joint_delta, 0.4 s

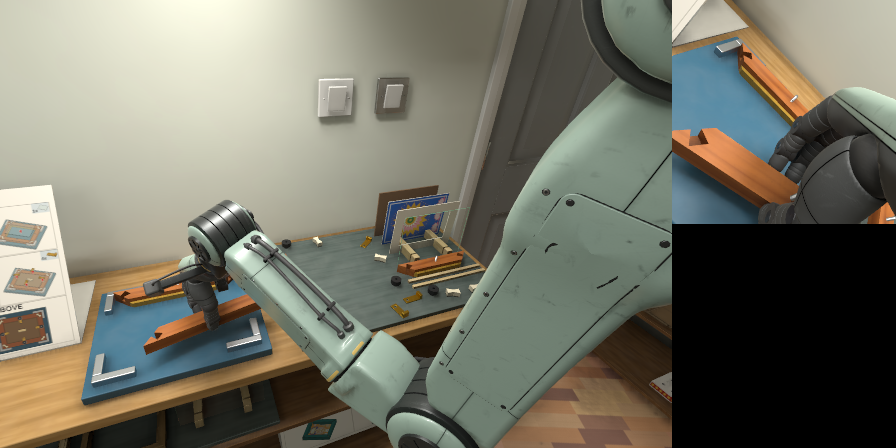R joints -24 2 112 -13 -82 20, 540 172 79, -4 -2 -100, 100 3 -4, 30, tips 20 31 149, 31 80 150, 9 80 150, -14 52 68. Torso joints 758. Base. Camera 6 258 588, 71 -48 -52, -53 -85 5

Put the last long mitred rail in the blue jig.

R389542427394465714485t503531490i498485496m499483494r500500500 B500500500
